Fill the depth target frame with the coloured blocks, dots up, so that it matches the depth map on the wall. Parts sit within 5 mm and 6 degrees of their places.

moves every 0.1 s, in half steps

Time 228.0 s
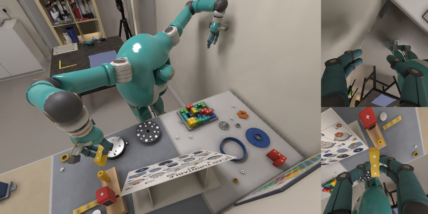C550 R447615301500600499400500499016t500484645i512517646m488517647e393586345 L588622500500600500441500420056t500537646i512464646m488464647e555586563

R600500547502444499500
R599500545499444498500
R599500545499442498500
R597498546502440499500
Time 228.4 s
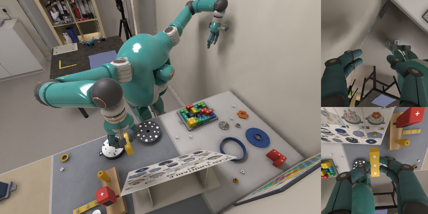C550 R468615311500600498410499457016t500484645i512517646m488517647e402584339 L588622500500600500441500420056t500537646i512464646m488464647e556586563

R596500548502440499500
R594500549500442500500
R593500551500442500500e568484475
R592500554501440497500e570478481
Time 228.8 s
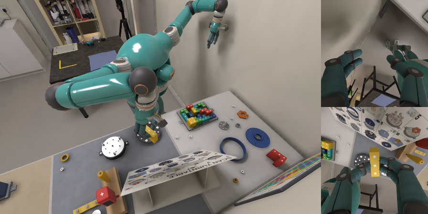C550 R488615322500600499437499423016t500484645i512517646m488517647e417581332 L588622500500600500441500420056t500537646i512464646m488464647e556586563

R588498557501440497500
R585500560500440500500
R584500563500440500500
R583500565502440499500
